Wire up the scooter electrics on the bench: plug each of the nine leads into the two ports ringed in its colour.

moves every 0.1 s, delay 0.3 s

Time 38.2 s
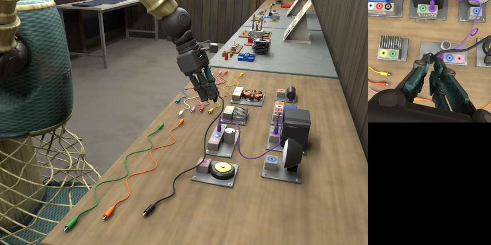C527 R519592482545589490454513412012e410454473

R504513498492495496500
R504512499496497498500
R503509499
hold
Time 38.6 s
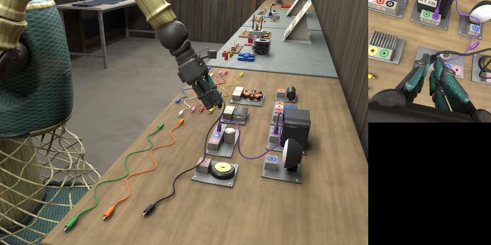C527 R521598482554583483467502406012e415456505

R501501500
hold
hold
hold
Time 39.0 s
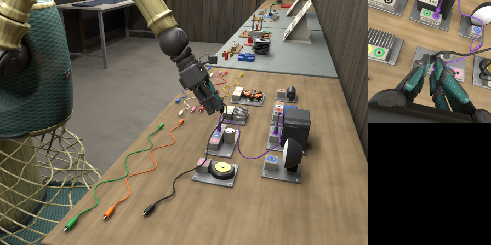C527 R523601481555582482468500405012e419460516

hold
hold
hold
Re500500499
Re500499498
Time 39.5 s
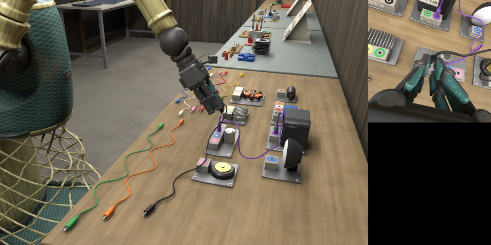C527 R523601481555582482468500405012e419460516

Re500499498
Re500500498
Re500500498
Re500500498
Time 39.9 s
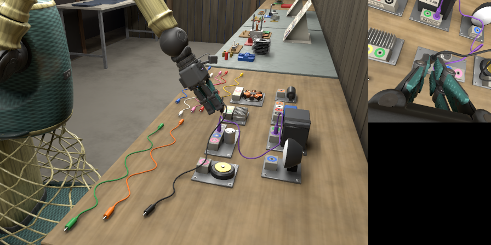C527 R523601481555582482468500405012e419460515

Re500499498
Re500500499
R500500499e500500499
R500500499499500500500e500500499
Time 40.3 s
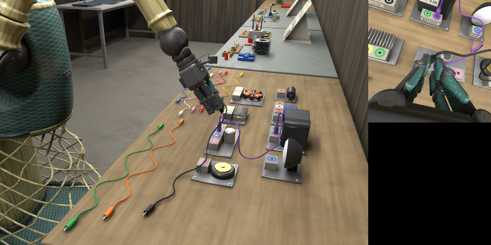C527 R523601482555582482468500405012e419459514

Re500499498
hold
hold
hold
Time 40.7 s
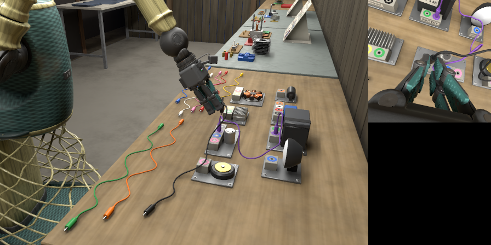C527 R523601481555582482468500405012e419459514

hold
Re499499497
Re499499496
Re499499495
Re499499494
Re499499493
R500504501e502501493
R501510502500500501500e507504493
R501517502e513507492
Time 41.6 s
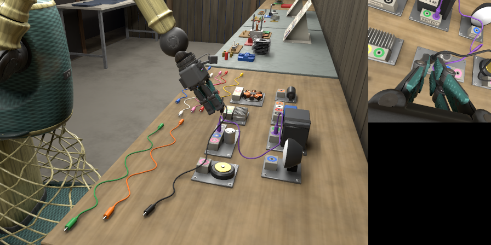C527 R523601481555582482468500405012e419459514

R501522502500500502500e516509489
R501519501e513508489
R500513501e509505490
R499509501e507504491
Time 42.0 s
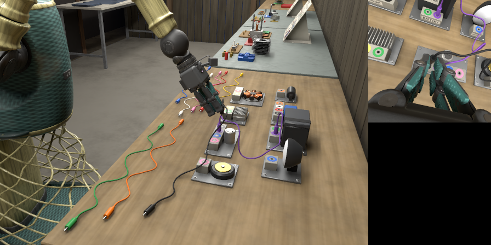C527 R523606482554582482468500405012e424462511

R500508500e506503492
R500507500e505503494
R500505501e504503497
R499505501e503503497
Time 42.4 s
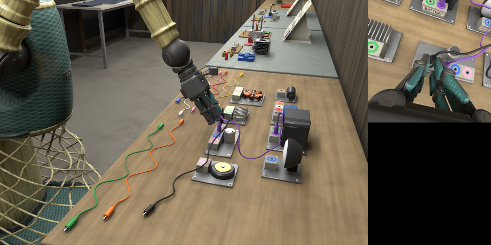C527 R523611482553583482468499405012e427464507

R499507500e504503496
R499508499e505503496
R500508499e506504498
R500509499e506505500
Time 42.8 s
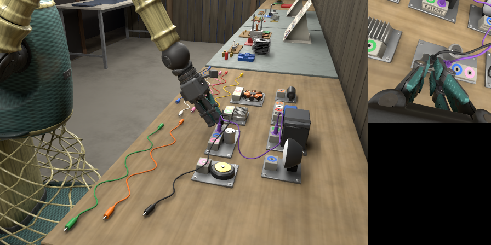C527 R523612482554582481468499405012e428464506

R500511500e506506502
Re506506502
hold
R500505500
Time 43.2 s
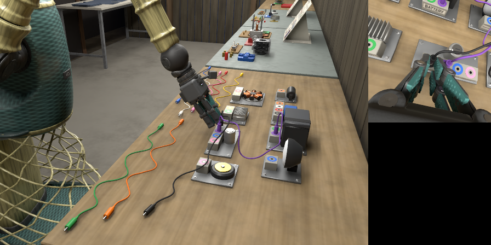C527 R523613482555581481468500405012e428464503

R500503500
R500501500
R500499500
R500498500
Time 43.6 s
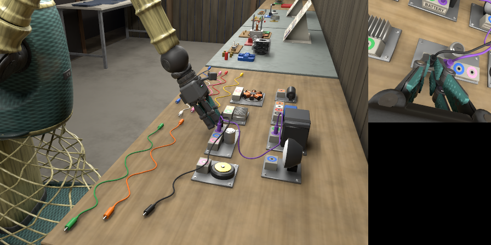C527 R523614482555582481468499405012e429465502

hold
hold
R500498500500500500510
hold
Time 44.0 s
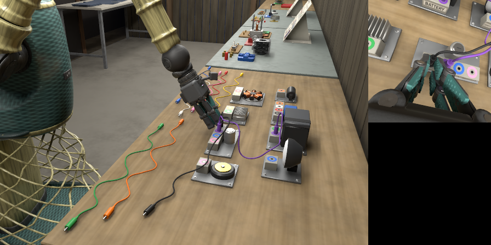C527 R523614482553583482468499405012e429465505

hold
R500501500
R499499500
R493490502
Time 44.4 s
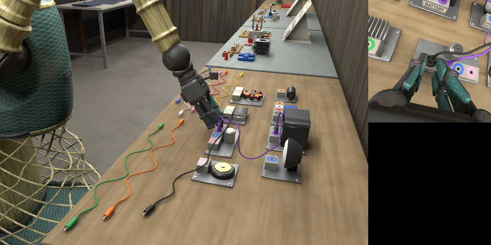C527 R523614482553583482468499405022e428465506

R489483504
R492487504
R498496501e496499511
Re500502510
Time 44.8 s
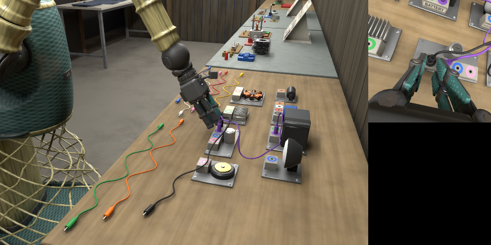C527 R522612482553583482468499405022e427463506

hold
Re500501507
hold
hold
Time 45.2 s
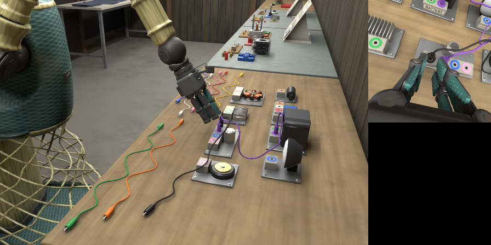C527 R520609483553583482468499405022e423462511

R496495501499500500508
R485478503499498503500
R474462502497495507500e460477513
R468456490495491513500e456475505
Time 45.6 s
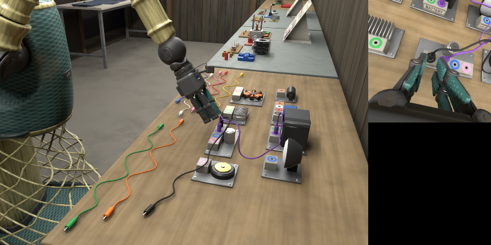C527 R520609483553583482468499405022e422462514

R466462473493488519500e463479493
R472477458493486522500e483488479
R478490448492485525500
R482497443491483527500
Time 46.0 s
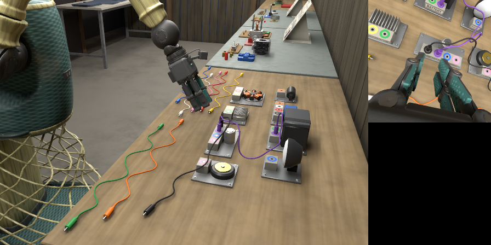C527 R509593481543588481479490403030e406452515

R484500442490482527500
R485502443490482527500
R485503444490482528500
R485503446490483528500
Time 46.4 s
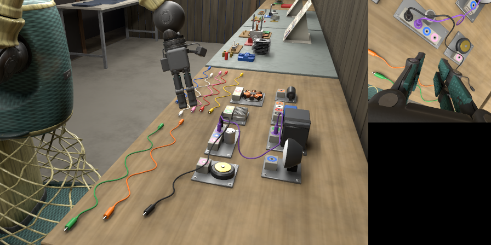C527 R499589458514596477509475404030e410452503

R485503446489482528500
R484504444489481528500
R484506443490482527500
R483510443490483526500
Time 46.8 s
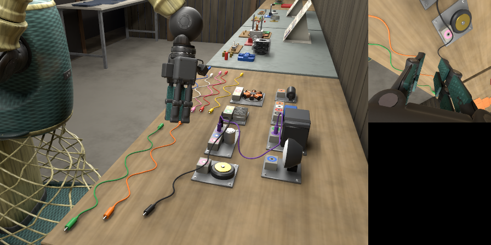C527 R493590434483591463545473415030e422460497

R482516445490484524500
R484522450492486521500
R486526456493488518500
R489526464495491513500
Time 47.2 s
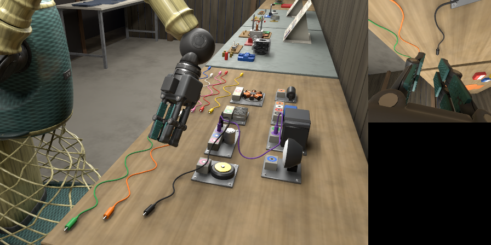C527 R486593412465576446571484431030e433467494

R491522474496494508500
R494515483498497504500
R497509491
R499504496
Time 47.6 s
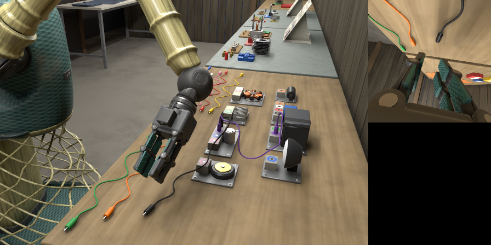C527 R480604392457559432584499446030e448483491

hold
hold
R501508502500499500492
R503518503
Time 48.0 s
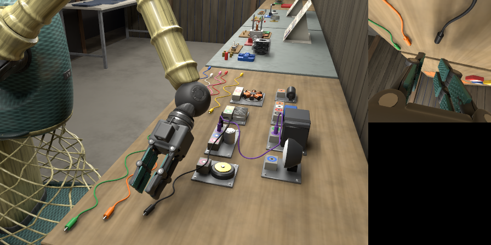C527 R479608388457557431585500447030e450485490

R503522503
R501520501
R500515500
R500511500
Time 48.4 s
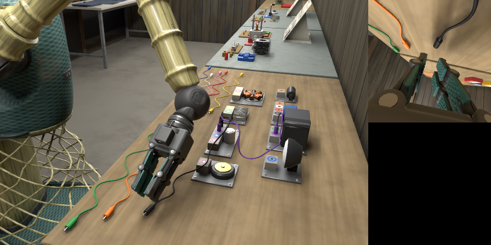C527 R480613389457557430585500448022e454489490

R500506501
R500502500500500500478
hold
hold
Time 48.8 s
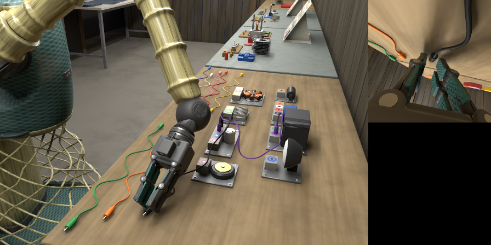C527 R480619389457557430585500448022e456493490

hold
hold
R499501501e496495488
Re492491477
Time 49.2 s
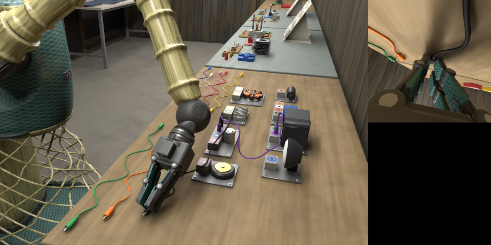C527 R480619389457557430585500448012e456493490

Re490489472
Re489490470
R500501500e489492469
Re488493468
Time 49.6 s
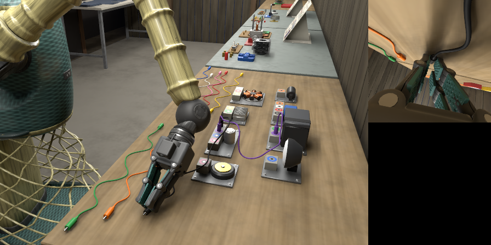C527 R480619389457557430585500448012e455491486

Re487493467
Re487494467
Re487496466
Re487497466
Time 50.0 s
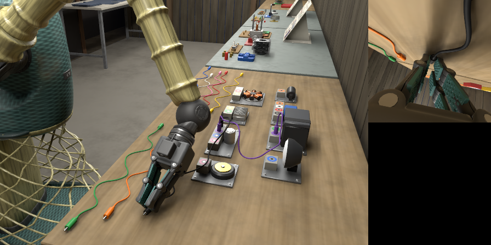C527 R480619389457557430585500448012e450487473

Re487499466
R500501500e486501466
Re486502465
Re485503465
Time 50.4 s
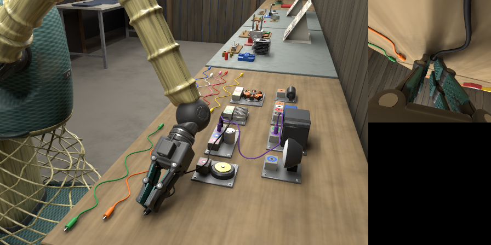C527 R480619389457557430585500448012e445485460

Re485505465
Re486507466
Re486508466
R501496501e485504473
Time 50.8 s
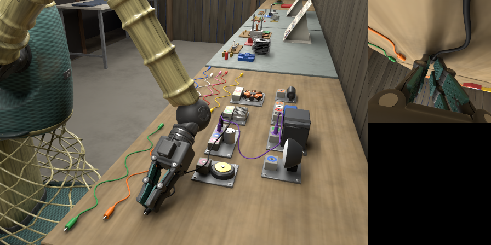C527 R480619389457557430585500448012e437486442

R502485504501501499500e485495488
R503470508501502497500e481482499
R503455512502504494500e472473502
R507448516503506491500e468470502
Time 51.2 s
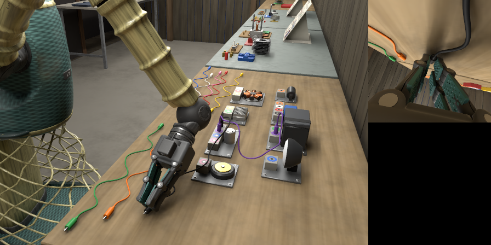C527 R480616390457558431585500447012e431487432

R513447522504508489500e469472504
R522453531504509487500e478479507
R531465539505510486500e490487509
R537478544506511485500e501494511
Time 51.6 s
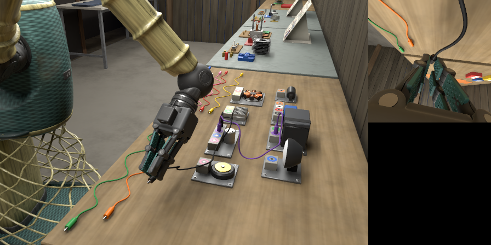C527 R482598396459565436581493442012e421478432

R541489546506512483500e508499510
R543495548506512481500e510502510
R544497549507512480500e510502510
R544498549508513479500e509501510
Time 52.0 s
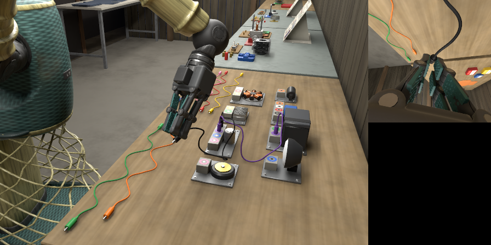C527 R499584416468579449566480427012e417471437

R543498549508514479500e509500511
R543499550508514478500e509500512
R543499549508514478500
R543499550508513478500
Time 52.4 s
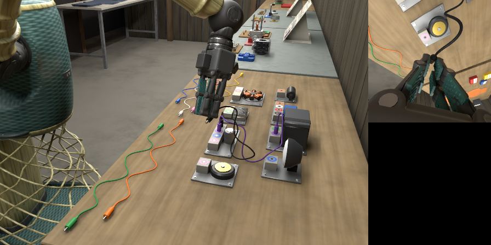C527 R515582434482590461546472415012e420472441

R542500550508513478500
R542501551508513479500e512499524
R542501550508513479500e513500528
R542502549507512480500e515500535
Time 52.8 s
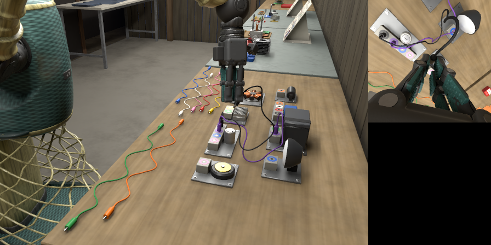C527 R534581456505596473518472406012e425471449

R542501551507512481500e516500541
R542503551506511482500e518503547
R542508549506510483500
R539517546505509485500
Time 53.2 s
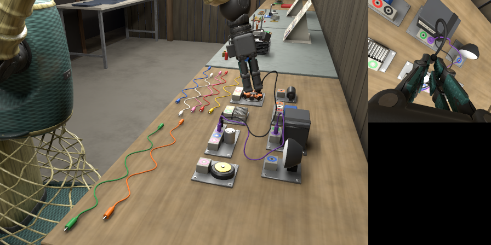C527 R554581481531593480489483402012e432471467

R534527540504508487500
R527534533504506489500
R519535522503504491500e519519536
R511530513502503494500e514516524
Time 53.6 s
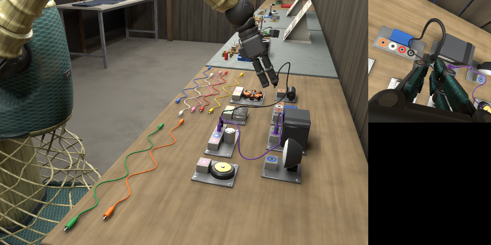C527 R569586499546587481474493404012e439474484

R505522507e510512515
R503513504e506507508
Re503503503
hold
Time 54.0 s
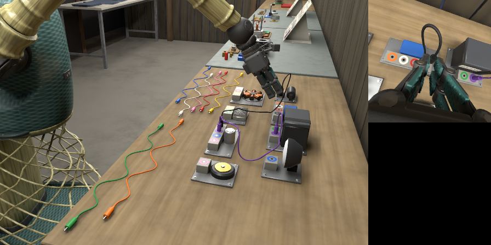C527 R576599507554582482468500405012e447481500

hold
hold
hold
hold
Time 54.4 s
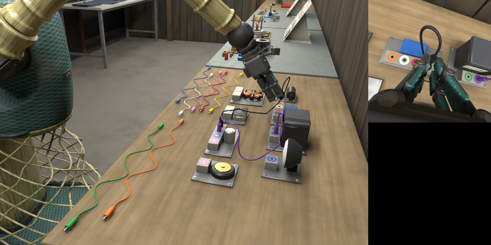C527 R577601508555582482468500405012e449483502

R499507500
R499515500
R499519500
R499518500
R499515500
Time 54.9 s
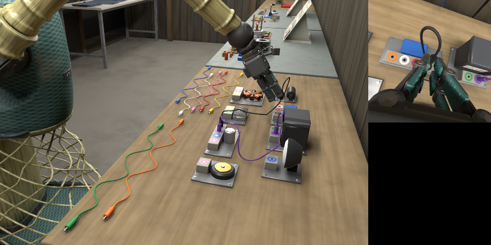C527 R576603508554582482468500405012e450485503

R500512500
R500509500e504505499
R500507500e504505498
R500507500e503504501
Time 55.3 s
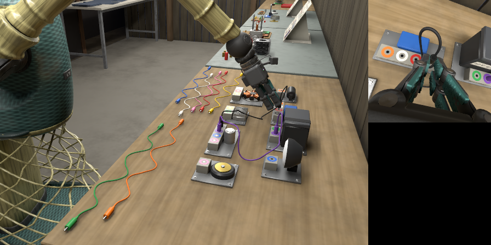C527 R576610508555582482468500405012e452488506

R500507501e503504503
R499508501500500501500e503504502
R499509500
R500510499
